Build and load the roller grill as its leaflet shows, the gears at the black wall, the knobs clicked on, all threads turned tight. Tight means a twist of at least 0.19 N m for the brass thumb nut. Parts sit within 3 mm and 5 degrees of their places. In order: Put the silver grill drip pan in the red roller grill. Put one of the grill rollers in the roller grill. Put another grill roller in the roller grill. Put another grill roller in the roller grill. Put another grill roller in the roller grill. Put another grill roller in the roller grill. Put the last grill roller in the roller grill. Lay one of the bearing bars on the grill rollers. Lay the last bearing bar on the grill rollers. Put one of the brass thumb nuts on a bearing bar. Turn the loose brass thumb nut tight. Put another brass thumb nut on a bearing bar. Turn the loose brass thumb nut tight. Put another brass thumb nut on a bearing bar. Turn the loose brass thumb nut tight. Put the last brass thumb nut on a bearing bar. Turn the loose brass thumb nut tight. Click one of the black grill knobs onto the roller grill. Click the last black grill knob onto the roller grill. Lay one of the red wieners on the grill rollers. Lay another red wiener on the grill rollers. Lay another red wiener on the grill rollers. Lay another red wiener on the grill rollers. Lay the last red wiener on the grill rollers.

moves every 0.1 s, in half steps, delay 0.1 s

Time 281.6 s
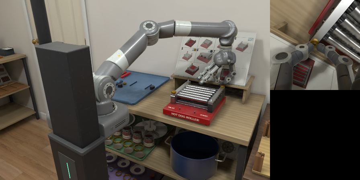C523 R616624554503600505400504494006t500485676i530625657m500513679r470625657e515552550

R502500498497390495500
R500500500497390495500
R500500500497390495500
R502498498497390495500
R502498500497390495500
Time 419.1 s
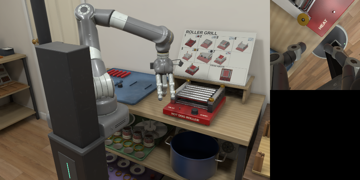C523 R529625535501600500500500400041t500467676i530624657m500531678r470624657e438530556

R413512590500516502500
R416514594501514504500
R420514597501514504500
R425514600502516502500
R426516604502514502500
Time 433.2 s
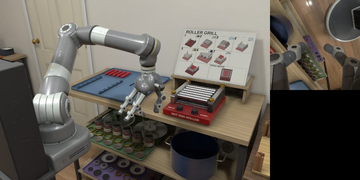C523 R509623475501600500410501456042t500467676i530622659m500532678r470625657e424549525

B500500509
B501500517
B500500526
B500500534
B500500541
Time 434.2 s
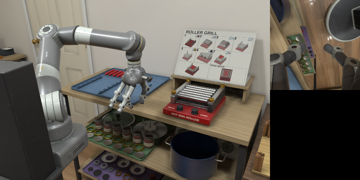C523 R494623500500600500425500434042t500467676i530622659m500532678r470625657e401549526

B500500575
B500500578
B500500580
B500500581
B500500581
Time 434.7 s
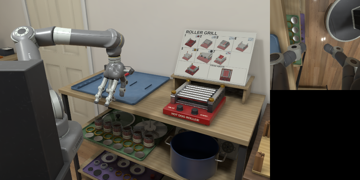C523 R470623522501600500447500415042t500467676i530622659m500532678r470625657e374549519

B500500581
B500500580
B500500577
B500500574
B500500570
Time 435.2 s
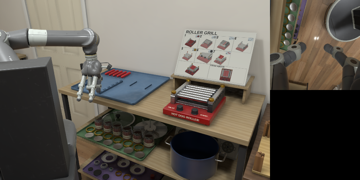C523 R439623536501600500475500403042t500467676i530622659m500532678r470625657e348549505

B500500566
B500500560
B500500554
B500500547
B500500540
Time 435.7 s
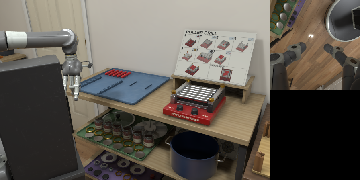C523 R414623541501600500498500400042t500467676i530622659m500532678r470625657e332549488

R502500500 B500500532
B500500524
B500500516
R502500502 B500500508
B503500498
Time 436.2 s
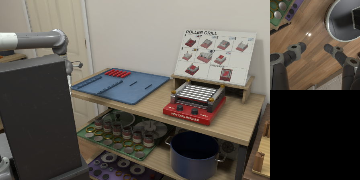C523 R403623540501600500508500400042t500467676i530622659m500532678r470625657e326549479

B510500487
B520499474
B529499463
B537498454
R502500500 B544498445
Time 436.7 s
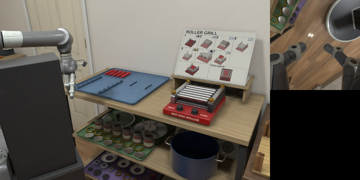C523 R409623549500600500499500400042t500467676i530622659m500532678r470625657e326549492

B550497437
B555496430
B558496427
B560496426
B561496424
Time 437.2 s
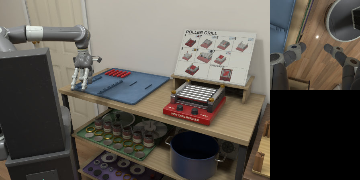C523 R428623572501600500474500404042t500467676i530622659m500532678r470625657e333549536

B560496425
B557496429
B552496434
B547497441
B541498451
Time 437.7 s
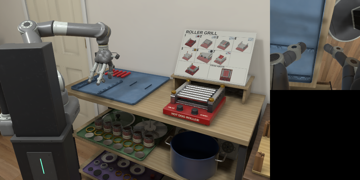C523 R456623591500600500446500416042t500467676i530622659m500532678r470625657e357549589

B533498460
B524499469
R500498498 B515499481
hold
R498500500
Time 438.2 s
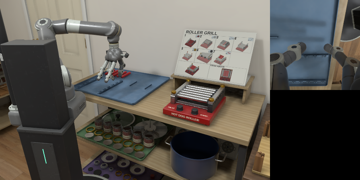C523 R466623596500600500438500421042t500467676i530622659m500532678r470625657e367549603

hold
R500500500
hold
hold
hold
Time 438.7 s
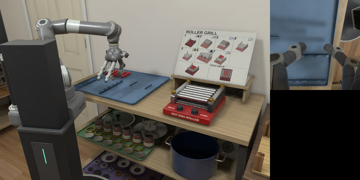C523 R466623596501600500438500421042t500467676i530622659m500532678r470625657e367549603

hold
Rt500497501i500502498m500503500r500498501 B500500500
Rt500483505i500494505m500517504r500491508
Rt500461506i500481513m500532504r500479515
Rt500447500i500479514m500548500r500471518
Rt500455495i500477512m500544496
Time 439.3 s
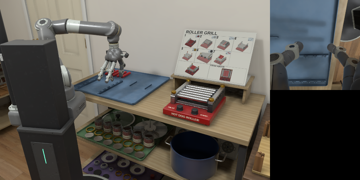C523 R466623596501600500438500421086t500444682i530609670m500554683r470612667e367549603

Rt500471493r500484508
hold
Ri500499500r500496502
hold
R501500504500498500500t500507500i500491500m500492500r500491500
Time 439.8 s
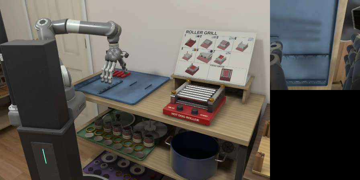C523 R466623596501600500438500421152t500408676i530591678m500590678r470591678e367549603

R500502508500496500500t500512500i500487500m500488500r500488500
R501504516500492500500t500512500r500489499
R503504524500486500500t500509499i500490499m500490499r500490499
R503506532500482500500t500507499i500489499m500490499r500489499
R504508538500478500500t500507500i500489500m500489500r500488500
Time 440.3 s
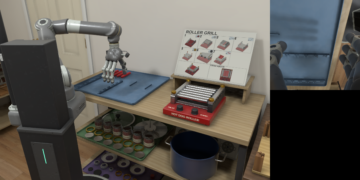C523 R466624600500600500444500417134t500420676i530577678m500577678r470577678e368549603

R504510546500476500500t500507500i500488500m500488500r500487500
R505510554502470500500t500507500i500488500m500488500r500487500
R505512562502466500500t500508500i500488500m500488500r500487500
R506514566500464500500t500508500i500488500m500488500r500487500
R506514568500462500500t500509499i500488500m500488500r500487500
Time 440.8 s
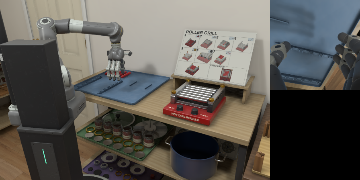C523 R468627613500600500467500406106t500430676i530559678m500559678r470558678e370548604

R507514570502462500500t500510500i500488500m500488500r500488500
R507512570502462500500t500511500i500488500m500488500r500488500
R507514570502462500500t500511500i500488500m500488500r500488500
R507514570502462500500t500511500i500488500m500488500r500488500
R506514568502462500500t500511500i500488500m500488500r500488500
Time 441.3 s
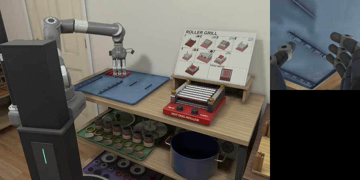C523 R470631633500600499503499400075t500443676i530541678m500542678r470539678e376548606

R506514568502462500500t500512500i500488500m500488500r500488500
R507514570502462500500t500512500i500488500m500488500r500490500
R507514570502462500500t500512500i500495500m500495500r500495500
R507514570502462500500t500512500i500495500m500495500r500497500e528520517
R506514568502462500500t500512500m500497500
